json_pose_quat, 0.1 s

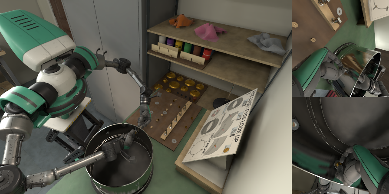R 448 -34 114, 16 99 -1, -12 1 -99, 2, tips 17 34 106, 18 58 108, 7 44 68, -10 40 60, -21 40 55. L 462 11 115, -18 -98 0, -49 9 87, 0, tips 16 -39 124, 16 -54 125, 7 -45 62, -10 -43 56, -22 -42 51. Base. Camera 660 -491 833, -23 70 -68, 95 31 0
{"right": {"position": [0.448, -0.034, 0.114], "rotation": [0.704, -0.703, 0.099, -0.014], "gripper": 0.002, "thumb": [0.017, 0.034, 0.106], "index": [0.018, 0.058, 0.108], "middle": [0.007, 0.044, 0.068], "ring": [-0.010, 0.040, 0.060], "little": [-0.021, 0.040, 0.055]}, "left": {"position": [0.462, 0.011, 0.115], "rotation": [0.697, 0.664, -0.242, 0.122], "gripper": 0.000, "thumb": [0.016, -0.039, 0.124], "index": [0.016, -0.054, 0.125], "middle": [0.007, -0.045, 0.062], "ring": [-0.010, -0.043, 0.056], "little": [-0.022, -0.042, 0.051]}, "base": [0.000, 0.000, 0.000]}

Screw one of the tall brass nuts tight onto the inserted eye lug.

{"right": {"position": [0.447, -0.033, 0.115], "rotation": [0.704, -0.693, 0.151, 0.039], "gripper": 0.000, "thumb": [0.018, 0.036, 0.105], "index": [0.019, 0.052, 0.106], "middle": [0.007, 0.044, 0.065], "ring": [-0.010, 0.041, 0.058], "little": [-0.021, 0.040, 0.053]}, "left": {"position": [0.461, 0.011, 0.116], "rotation": [0.660, 0.602, -0.366, 0.261], "thumb": [0.017, -0.051, 0.120], "index": [0.018, -0.041, 0.120], "middle": [0.007, -0.044, 0.063], "ring": [-0.011, -0.043, 0.056], "little": [-0.021, -0.042, 0.051]}}
